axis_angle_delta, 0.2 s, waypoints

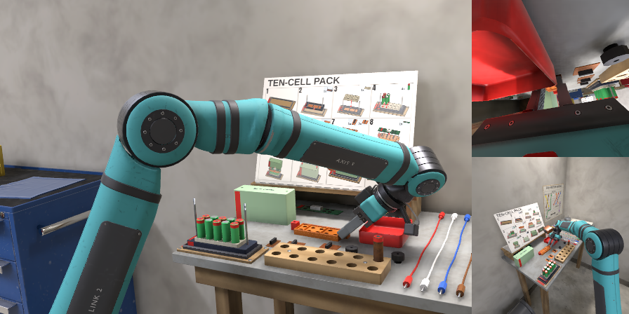R 753 94 21, -39 62 -68, -84 -54 0, 23. Base. Camera 140 -806 412, 36 91 -19, 92 -38 -7

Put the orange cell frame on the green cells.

position: 0.0 0.1 0.0; gripper: 1.0
base: 0.0 0.0 0.0
